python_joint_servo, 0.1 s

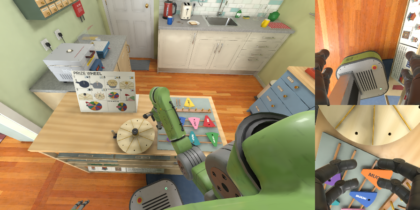R joints -5 -21 63 73 116 155 114, 452 -137 953, 0 0 -100, 99 11 0, 30, tips 18 -23 131, 18 23 131, -18 23 130, -18 -23 131. L joints 68 -17 -2 100 151 95 -115, 165 426 684, 0 0 -100, 95 -30 0, 126, tips 18 74 147, 18 -74 147, -18 -74 147, -18 74 147. Torso joints 770. Base. Head -20 52. Camera 103 10 1613, 58 -23 -79, -34 -94 2
right.servo_j([-0.094, -0.364, 1.106, 1.276, 2.016, 2.697, 1.990])
right.gripper.move(0.030)
right.move_thumb(0.018, -0.023, 0.131)
right.move_index(0.018, 0.023, 0.131)
right.move_middle(-0.018, 0.023, 0.130)
right.move_ring(-0.018, -0.023, 0.131)
left.servo_j([1.193, -0.299, -0.042, 1.753, 2.636, 1.663, -2.005])
left.gripper.move(0.126)
left.move_thumb(0.018, 0.074, 0.147)
left.move_index(0.018, -0.074, 0.147)
left.move_middle(-0.018, -0.074, 0.147)
left.move_ring(-0.018, 0.074, 0.147)
torso.move(0.770)
base.move(0.000, 0.000, 0.000)
head.move(-0.348, 0.910)

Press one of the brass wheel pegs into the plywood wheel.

right.servo_j([-0.094, -0.366, 1.108, 1.276, 2.014, 2.698, 1.989])
right.move_thumb(0.018, -0.023, 0.130)
right.move_index(0.018, 0.024, 0.131)
right.move_middle(-0.018, 0.024, 0.130)
left.servo_j([1.196, -0.300, -0.042, 1.754, 2.637, 1.663, -2.007])
base.move(0.005, 0.000, -0.097)
